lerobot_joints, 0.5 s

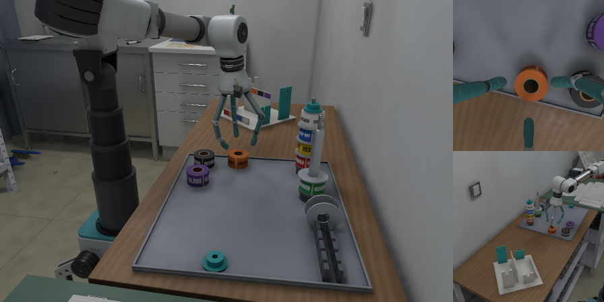R joints 76 57 -96 123 70 -72 -97, 501 -202 85, 9 9 -99, -96 26 -6, 71, tips 0 -42 200, 36 21 199, -36 21 200. Torso joints 424. Base. Camera 604 -1086 466, -14 90 -42, 99 16 1
{"j1.pos": 75.8, "j2.pos": 57.1, "j3.pos": -96.1, "j4.pos": 122.6, "j5.pos": 69.8, "j6.pos": -72.5, "j7.pos": -96.9, "grip.pos": 40, "thumb_x.pos": 0.0, "thumb_y.pos": -41.6, "thumb_z.pos": 199.6, "index_x.pos": 36.1, "index_y.pos": 21.0, "index_z.pos": 199.5, "middle_x.pos": -35.9, "middle_y.pos": 21.2, "middle_z.pos": 199.8, "t1.pos": 424.0, "forward.pos": 0.0, "left.pos": 0.0, "turn_left.pos": 0.0}

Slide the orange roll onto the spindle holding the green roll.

{"j1.pos": 73.3, "j2.pos": 56.4, "j3.pos": -97.2, "j4.pos": 120.8, "j5.pos": 67.1, "j6.pos": -70.2, "j7.pos": -97.0, "grip.pos": 41, "thumb_x.pos": 0.0, "thumb_y.pos": -41.8, "thumb_z.pos": 199.6, "index_x.pos": 36.5, "index_y.pos": 20.9, "index_z.pos": 199.5, "middle_x.pos": -36.2, "middle_y.pos": 21.4, "middle_z.pos": 199.8, "t1.pos": 423.9, "forward.pos": 0.0, "left.pos": 0.0, "turn_left.pos": 0.0}
